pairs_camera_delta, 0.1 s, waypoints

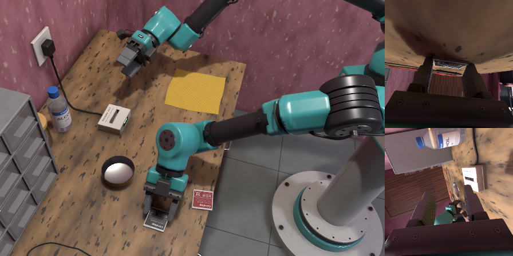R -197 -183 1064, -56 77 -29, 5 39 92, 50. L -83 207 898, -25 95 18, 96 27 -11, 53. Camera 853, 9 -63 -77

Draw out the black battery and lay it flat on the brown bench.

R: position x=+0 y=+0 z=+0 rotation rx=+0.2 ry=+0.2 rz=+0.0 | L: position x=+0 y=+1 z=+1 rotation rx=+0.4 ry=-0.8 rz=-0.2 grip=-10
